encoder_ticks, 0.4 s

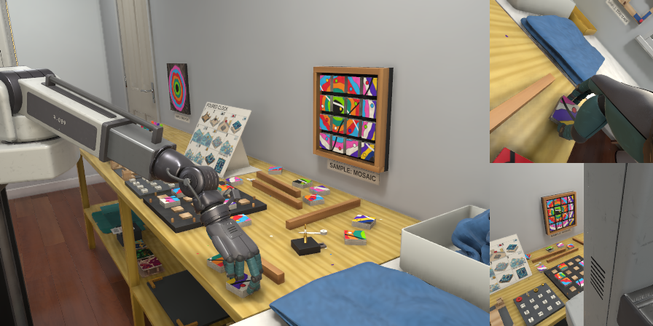R joints 44 72 115 -16 -37 27, 524 -482 819, 0 0 -100, 49 -87 0, 46, tips 15 15 122, 23 76 123, 6 76 123, -8 30 74, -17 31 65. Torso joints 704. Base. Camera 367 -1246 1289, 21 94 -26, 97 -23 -4
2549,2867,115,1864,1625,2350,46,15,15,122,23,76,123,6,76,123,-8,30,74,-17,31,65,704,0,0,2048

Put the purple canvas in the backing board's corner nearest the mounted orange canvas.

2549,2874,112,1866,1618,2347,31,17,40,115,22,62,121,6,62,119,-8,28,68,-16,31,58,704,0,0,2048
